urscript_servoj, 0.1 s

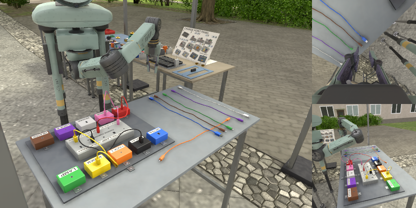R joints -14 105 -62 115 -61 102 -15, 303 377 204, -9 4 -100, -46 -89 0, 29. Torso joints 618. Base. Camera 1465 -74 628, -82 34 -46, 37 93 3
servoj([-0.2403, 1.8402, -1.0853, 2.0112, -1.0725, 1.7740, -0.2617])
rq_move(194)
set_torso([0.618])
set_base([0.000, 0.000, 0.0000])

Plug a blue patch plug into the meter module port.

servoj([-0.2644, 1.7945, -1.1911, 2.0574, -1.1522, 1.7347, -0.5681])
